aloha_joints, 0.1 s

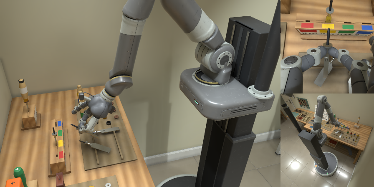R joints -5 36 -15 134 -7 -33 114, 591 -81 999, 61 -7 -79, -6 -100 4, 2, tips 0 -13 174, 30 97 176, 0 12 177, -30 94 176. Torso joints 916. Base. Camera 631 819 1721, -26 -80 -54, -95 31 1
[-0.088, 0.633, -0.268, 2.340, -0.129, -0.579, 1.985, 0.01, 0.000, -0.013, 0.174, 0.030, 0.097, 0.176, 0.000, 0.012, 0.177, -0.030, 0.094, 0.176, 0.916, 0.000, 0.000, 0.000]

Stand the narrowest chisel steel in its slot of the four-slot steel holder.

[-0.122, 0.668, -0.276, 2.381, 0.056, -0.840, 1.993, 0.00, 0.000, 0.020, 0.153, 0.030, 0.096, 0.176, 0.000, -0.039, 0.139, -0.030, 0.094, 0.177, 0.916, 0.000, 0.000, 0.000]
